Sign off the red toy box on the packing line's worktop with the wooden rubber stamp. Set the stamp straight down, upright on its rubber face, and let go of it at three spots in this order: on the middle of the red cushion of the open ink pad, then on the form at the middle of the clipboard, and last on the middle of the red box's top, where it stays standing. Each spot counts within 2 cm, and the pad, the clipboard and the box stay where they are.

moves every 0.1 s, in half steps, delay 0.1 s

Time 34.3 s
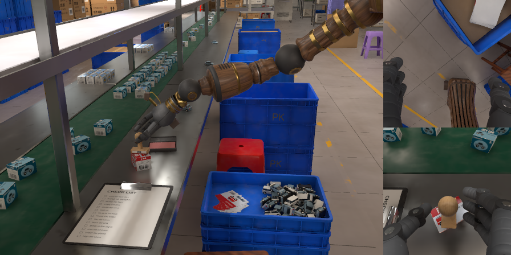C520 R452621568427568503504500600048t500466645i523532647m500532647r477532647e578560576 L583591347500600500439500580126t500576645i523426647m500426647r477426647e649554398

R514478500500502500500t500485500i500515500m500515500r500515500
R524462501500504500500
R536446499500506500500i500509500r500509500
R544430497500512500500
R548420495498516500500
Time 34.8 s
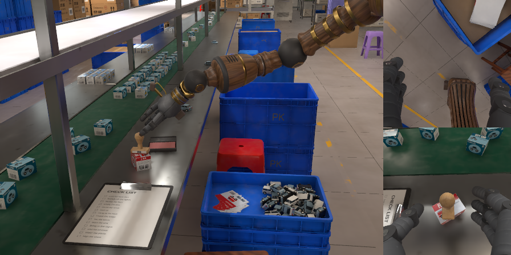C520 R459612568427568507508499600076t500453645i523546647m500546647r477546647e582556585 L583591347500600500439500580126t500576645i523426647m500426647r477426647e649554398

R548418495500518500500
R544424495500518500500
R536436497500518500500
R528448497500518498500
R518464498500514498500
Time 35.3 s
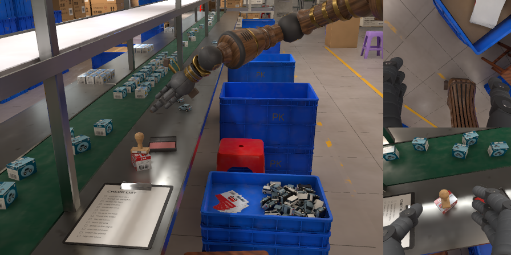C520 R470592567428567519525500597077t500452645i523547647m500547647r477547647e583537601 L583591347500600500439500580126t500576645i523426647m500426647r477426647e649554398

R510478500500508500500
R506490500
hold
hold
R500498500
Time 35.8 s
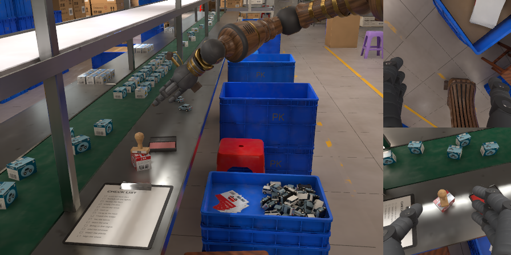C520 R473588567430567522530500595077t500452645i523547647m500547647r477547647e582531603 L583591347500600500439500580126t500576645i523426647m500426647r477426647e649554398

hold
hold
hold
hold
hold
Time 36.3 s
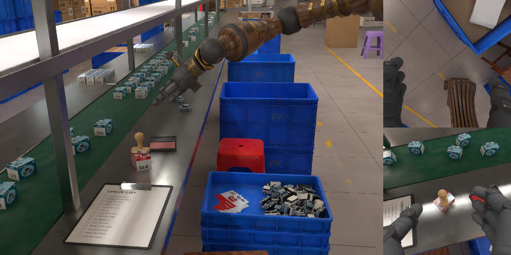C520 R472588567430567522530500595077t500452645i523547647m500547647r477547647e582531603 L583591347500600500439500580126t500576645i523426647m500426647r477426647e649554398

hold
hold
hold
hold
hold
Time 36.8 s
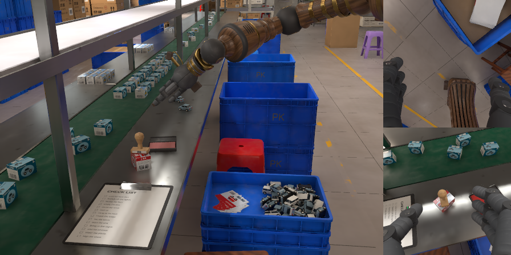C520 R472588567430567522530500595077t500452645i523547647m500547647r477547647e582531603 L583591347500600500439500580126t500576645i523426647m500426647r477426647e649554398

done
